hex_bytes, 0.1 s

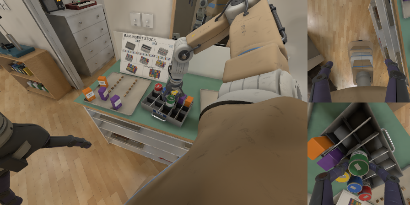R 102 516 494, -3 99 13, -94 1 -33, 47, tips 0 -32 146, 0 32 146. L -218 299 69, 0 100 0, 64 0 77, 126, tips 0 75 146, 0 -74 147. Base. Head -50 48. Camera 609, 0 75 67, 100 0 0

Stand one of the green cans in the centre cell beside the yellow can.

8038057FD800800800BE3800800800800800800800800800800800800000800800800800800800800800800800800
